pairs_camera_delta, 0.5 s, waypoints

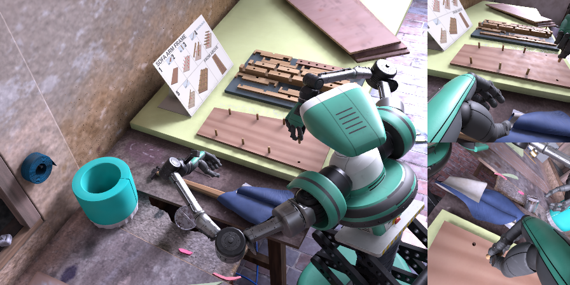R 335 -23 1782, 10 70 71, -63 60 -49, 0, tips 15 38 124, 23 48 125, 6 55 126, -10 43 57, -22 41 52. L 12 101 1689, 75 49 45, -4 71 -70, 31, tips 15 -24 124, 22 -70 126, 4 -70 125, -13 -71 121, -27 -72 109. Base. Camera 1445, -12 -69 -71

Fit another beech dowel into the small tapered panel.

R: position x=-1 y=+68 z=+7 rotation rx=-0.9 ry=-7.0 rz=-7.7 thumb thumb_x=+1 thumb_y=+9 thumb_z=-3 index index_x=+0 index_y=+2 index_z=+0 middle middle_x=+0 middle_y=-7 middle_z=-3 ring ring_x=+0 ring_y=-1 ring_z=+0 little little_x=+0 little_y=+0 little_z=+0 | L: position x=+0 y=+0 z=+0 rotation rx=+0.1 ry=+0.0 rz=+0.0 grip=+1 thumb thumb_x=+0 thumb_y=+0 thumb_z=+0 middle middle_x=+0 middle_y=+0 middle_z=+0 ring ring_x=+0 ring_y=-1 ring_z=+0 little little_x=+0 little_y=+0 little_z=+0 | base forward=+0 left=+0 turn_left=+0.0
